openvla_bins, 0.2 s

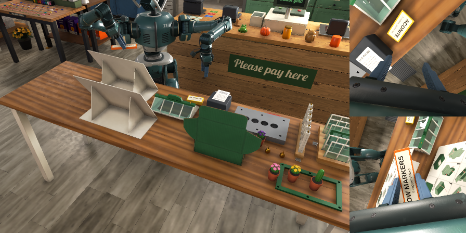R -284 -397 1466, 41 68 61, 12 62 -77, 34. L 182 -271 1605, 1 79 62, -14 -61 78, 69. Base. Camera 960, 0 -79 -62

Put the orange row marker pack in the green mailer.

128 128 128 128 128 128 73 128 128 128 128 128 128 160 140 153 123
